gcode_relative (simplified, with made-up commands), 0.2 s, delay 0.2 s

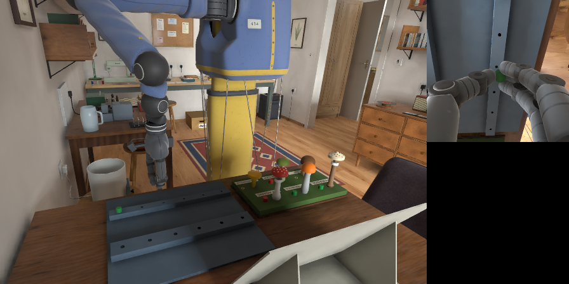R 571 -606 868, -10 1 -100, -99 -3 10, 4, tips 0 -14 176, 15 12 178, -15 13 178. Base. Camera 1310 -722 1293, -86 35 -36, 37 93 3

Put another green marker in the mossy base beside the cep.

G91 G1 X0.4 Y46.3 Z7.5 A-0.1 B0.2 C1.4 S0.0
